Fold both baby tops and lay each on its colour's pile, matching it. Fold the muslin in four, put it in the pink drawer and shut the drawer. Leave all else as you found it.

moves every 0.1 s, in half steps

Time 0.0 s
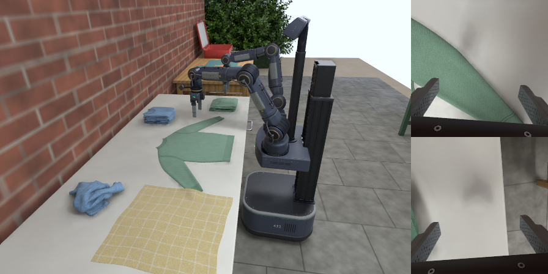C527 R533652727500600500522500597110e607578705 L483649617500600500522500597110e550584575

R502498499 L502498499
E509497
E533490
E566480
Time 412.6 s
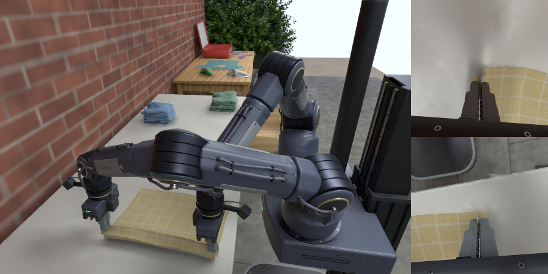C527 R501650377503600499474500404002e546541416 L421650397491600501520500598002e487563355

R509468535 L511468534
R511470534 L511470534
R511474536 L510472537500502500500
R510474541500498500500 L510474539500502502500
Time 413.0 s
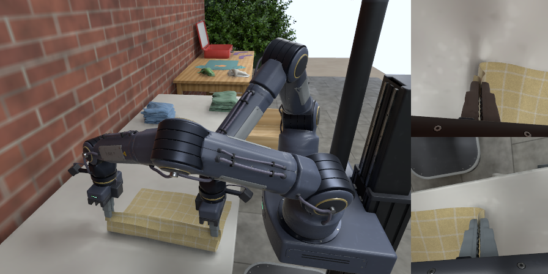C527 R503644384503600499474500404002e549534421 L423643404490600502521500598002e487560358

R510478541 L512478538e499496516
R513482542 L512482540e498500519
R513486542500500498500 L513486542e497500523
R511490545 L513490546500502502500e497500525
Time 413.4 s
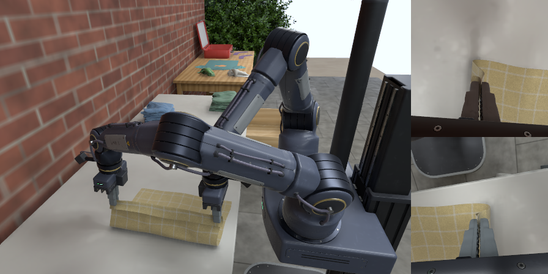C527 R505640393503600499475500403002e551529427 L425640413489599502521500598002e487558362

R511496547 L513496546
R513502546 L513502544
R513508544502498500500 L511506543500500502500
R513512544e497494513 L511512543
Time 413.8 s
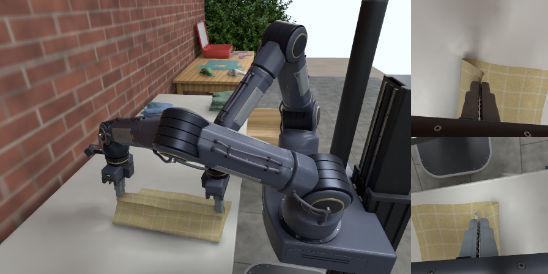C527 R507640403504600499475500403002e551525433 L427640422488599502522501598002e487559368

R512516540e496496511 L512516540500502502500
R512520540e490498512 L512518540
R510524539e486500511 L512522538
R510526537e484504509 L510526537
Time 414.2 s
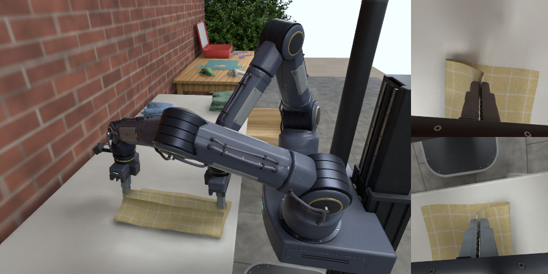C527 R509645411504600499475500403002e549525435 L429644431488599502523501597002e485561374

R511528534500500498500e482506510 L509528535500500502500
R511528534e479506508 L511528534
R511530534e477508507 L511530533500502502500
R508532531500498500500e477510507 L510530531
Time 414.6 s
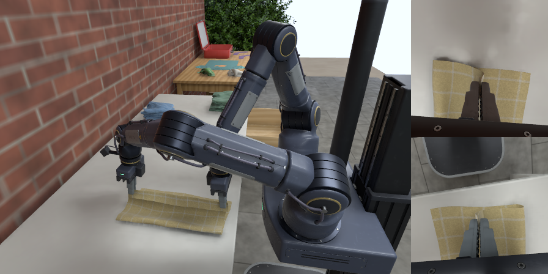C527 R511651418505600499475500403002e545526437 L431651438487599502523501597002e484565379

R508534531e473512508 L508532531
R508532529e473512506 L508532529500500502500
R509530527e473514506 L509530527
R508526521e476514505 L506526521
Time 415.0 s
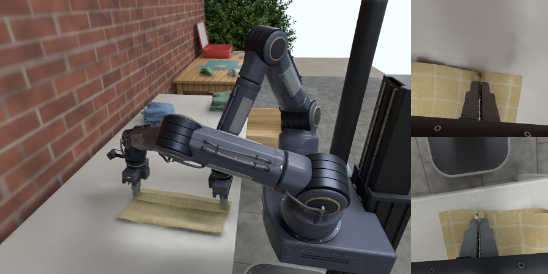C527 R512658425505600499476500403002e540529438 L432658444486599502524501597002e484569385

R505520515e480512504 L505520515
R504514511e486508503 L504512509
Re492506502 L503506505
R502502502 L502502502
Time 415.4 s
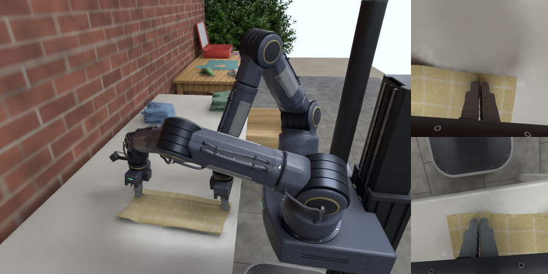C527 R513662427505600499476500403002e537530439 L433661446486599502524501597002e483572387

hold
hold
R502498500500500500540 L502498500500500500540
R502498500500500500540 L502498500500500500540
R502498500500500500540 L502498500500500500540
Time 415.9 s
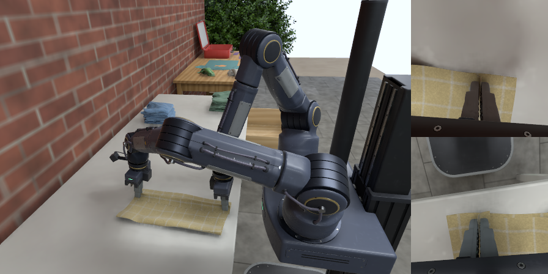C527 R513662427505600499476500403007e537530439 L433661446486599502524501597002e483572387

R502500502500500500540 L502498500500500500540
R500500502500500500531 L502498500500500500539
hold
R502498500
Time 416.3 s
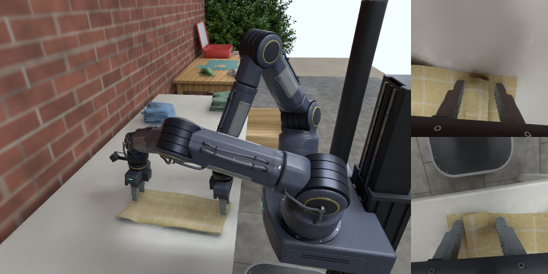C527 R513662427505600499476500403046e537530439 L433661446486599502524501597042e483572387

hold
hold
hold
R502500502 L502498502
R503500505 L504500507
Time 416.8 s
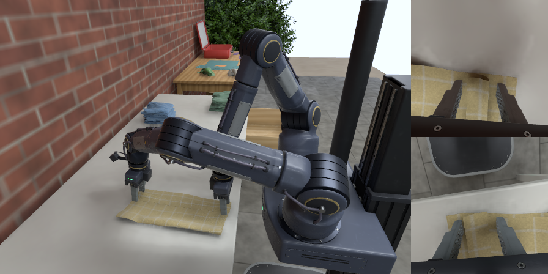C527 R513662427505600499476500403046e537530439 L433661447486599502524501597046e483572387

R504502511 L505502513
R506502519 L508502519
R507502525 L509502525
R508502529 L510502529
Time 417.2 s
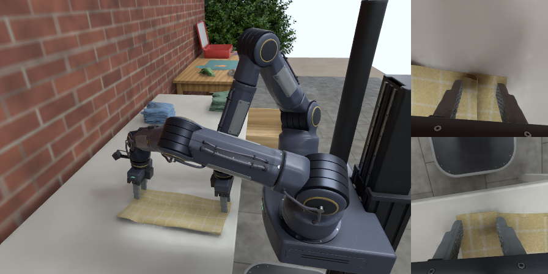C527 R514662431505600499476500403046e536530441 L434662451486599502524501597046e484573390

R511500533 L511500533
R511500533 L510498531
R511500533 L510498531
R508498531 L510498531
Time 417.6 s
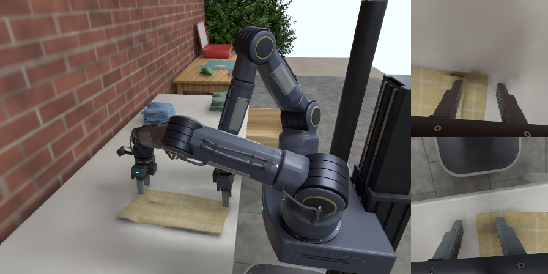C527 R515663438505600499476500403046e534529446 L435662457486599502524501597046e485575396

R510496531 L509496533
R510492531 L510492531
R510486529 L510486529
R507474523 L509474525
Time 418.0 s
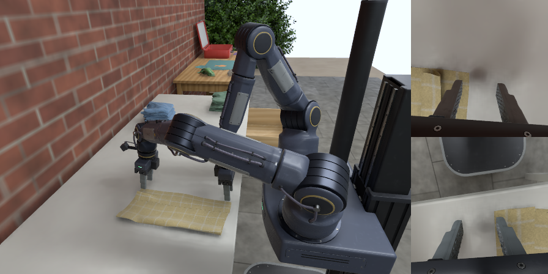C527 R517660445505600499476500403046e535527451 L437660464486599502524501597046e486576401

R506468519 L507466515
R503466516500504500500 L504462497500506502500
R503466516500510500500 L504462479500510500500e496474472
R502460522502514500500 L507456462500514500500e493466455
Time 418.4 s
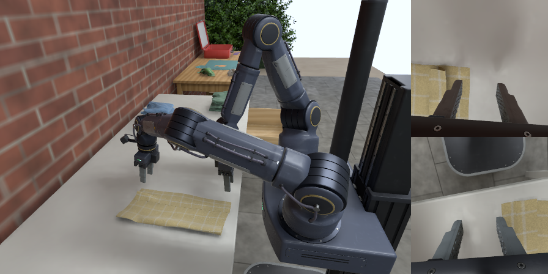C527 R518653449505600499471500404046e541522456 L438652463486599503528501596046e487571399

R501454526502518500500 L509446453498518500500e497458444
R501452526502520500500 L510442447498520500500
R499452525502522500500 L513446444500522500500
R498456521502522500500 L517452442500524500500
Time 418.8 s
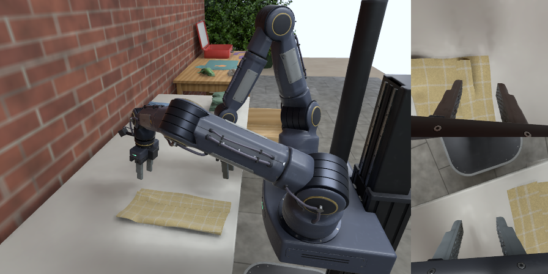C527 R517643454505600499457501410046e551516462 L440641451486599505543502590046e487561386

R497464517500524500500 L518458437498524498500
R497472513500526500500 L519464435498526498500
R494474509500528500500 L521468432498528498500
R495478507500528502500 L523472430498528498500
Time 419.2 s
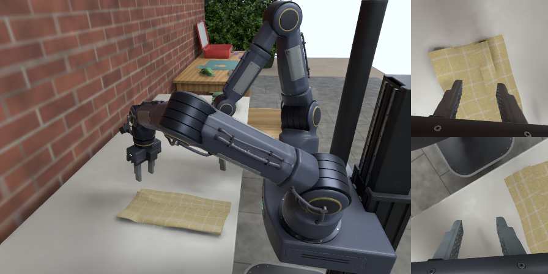C527 R516637457505600498440501420046e557514465 L444634437488599506560503580046e490552372

R495480507500528502500 L523474430498526498500e516478429
R495482505500526500500 L525478430498526498500
R493482506500526500500 L526478429498526498500
R493484506498526500500 L529478431500524498500
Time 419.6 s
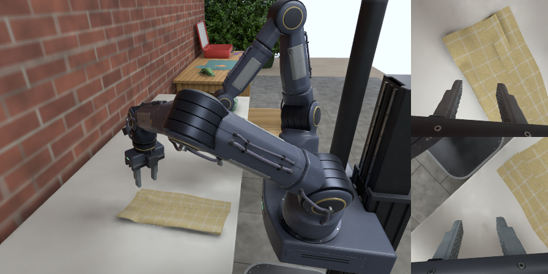C527 R514633458504600497426500433046e560513465 L449629422490599507574503567046e495547357

R495486505498524500500 L531480432500524498500
R495486505500526500500 L535482432498526498500
R496488503500528502500e510498488 L540484435496528499500
R496490503500530502500e509500486 L545486440498532498500
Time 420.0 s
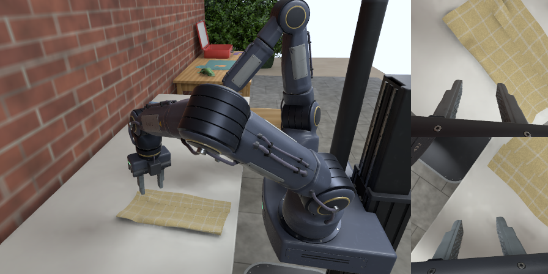C527 R513631459502600495415500447046e562512465 L456626410491599508585503553046e503541345

R496492503498532500500e506500489 L550490445498534498500
R498494500498534500500e504500491 L553494459498534498500
R500496498500534500500 L554498473498532498500
R501500494500534500500 L555502481497534496500
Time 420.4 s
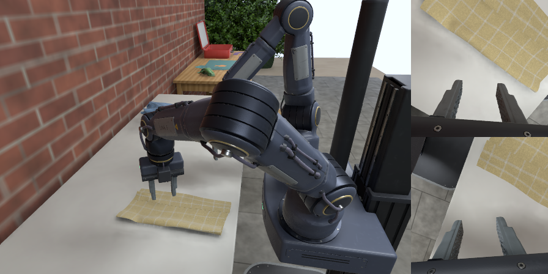C527 R512630459501600494404499472046e563512463 L468625400495600508596503528046e512537336

R500500488500534500500 L556504483497534496500e522496477
R498502482498534500500 L558508482498534498500e522496477
R497502476498534498500 L558512484498532498500e523494481
R496504472500534498500 L560514486498532498500e521494483
